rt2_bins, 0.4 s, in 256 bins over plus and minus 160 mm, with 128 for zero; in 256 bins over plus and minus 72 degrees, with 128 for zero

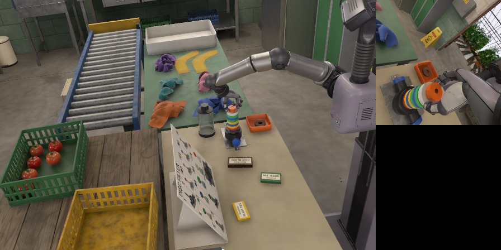R 494 -274 175, 0 0 -100, -94 -33 0, 45, tips 12 10 104, 20 68 105, 5 68 106, -8 34 55. Base. Camera 750 1170 1093, -2 -83 -56, -99 10 -10

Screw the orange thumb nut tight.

0 128 128 128 128 128 210 112 128 128 128 128 128 128 128 128 128 128 128 128 128 128 128
